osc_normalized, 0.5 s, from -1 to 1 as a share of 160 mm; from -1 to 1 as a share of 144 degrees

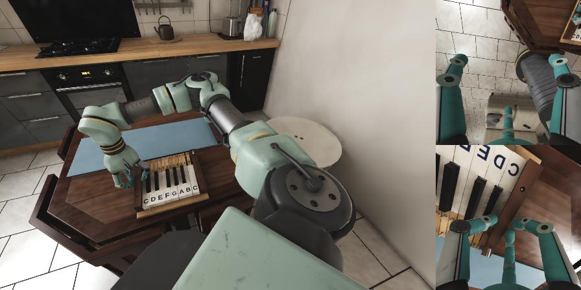R 505 -195 804, -5 1 -100, 66 75 -3, 22, tips 0 -30 146, 12 9 143, -9 9 143. L 524 137 1081, 0 0 -100, 0 -100 0, 142, tips 0 82 147, 71 -41 147, -71 -41 147. Base. Head -56 43. Camera 73 -69 1297, 41 -61 -68, -83 -56 0

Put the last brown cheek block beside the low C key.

[0.003, 0.004, 0.010, 0.000, 0.000, 0.000, 0.49, 0.000, 0.019, 0.008, 0.052, 0.019, 0.013, -0.071, 0.028, 0.018, 0.000, 0.000, 0.000, 0.000, 0.000, 0.000, -1.00, 0.000, 0.000, 0.000, 0.000, 0.000, 0.000, 0.000, 0.000, 0.000, 0.000, 0.000, 0.000, 0.000, 0.000]
